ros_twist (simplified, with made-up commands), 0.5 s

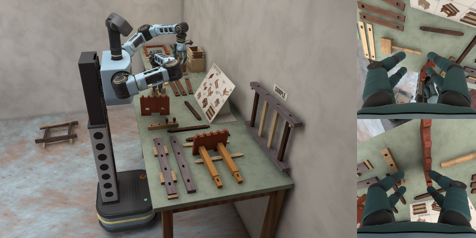R 286 98 221, 1 -2 -100, 26 97 -2, 47, tips 18 -31 131, 19 31 131, -19 31 131, -19 -31 131. L 459 242 352, -3 12 -99, 28 -95 -12, 42, tips 19 29 131, 19 -29 131, -19 -29 131, -19 29 131. Base. Camera 115 -1537 1010, 16 83 -53, 98 -19 0

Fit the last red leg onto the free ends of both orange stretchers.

right_twist: {linear: {x: -0.017, y: 0.035, z: -0.077}, angular: {x: 0.01, y: 0.00, z: 0.12}}
right_gripper: {position: 0.047}
right_thumb: {thumb_x: 0.000, thumb_y: 0.000, thumb_z: 0.000}
right_index: {index_x: 0.000, index_y: 0.000, index_z: 0.000}
right_middle: {middle_x: 0.000, middle_y: 0.000, middle_z: 0.000}
right_ring: {ring_x: 0.000, ring_y: 0.000, ring_z: 0.000}
left_twist: {linear: {x: 0.000, y: 0.000, z: 0.000}, angular: {x: 0.00, y: 0.00, z: 0.00}}
left_gripper: {position: 0.042}
left_thumb: {thumb_x: 0.000, thumb_y: 0.000, thumb_z: 0.000}
left_index: {index_x: 0.000, index_y: 0.000, index_z: 0.000}
left_middle: {middle_x: 0.000, middle_y: 0.000, middle_z: 0.000}
left_ring: {ring_x: 0.000, ring_y: 0.000, ring_z: 0.000}
cmd_vel: {linear: {x: 0.000, y: 0.000}, angular: {z: 0.000}}
